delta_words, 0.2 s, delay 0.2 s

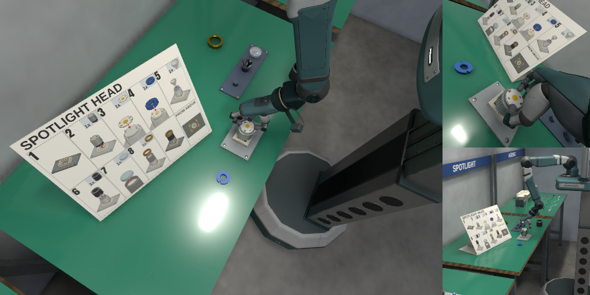R 134 685 368, -5 99 -9, -97 -2 24, 22, tips 17 21 106, 17 72 108, 6 44 69. Camera 757, 7 92 40, 100 -8 0

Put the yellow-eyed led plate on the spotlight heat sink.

R right 0 open 6t498496501i499505500m500500500
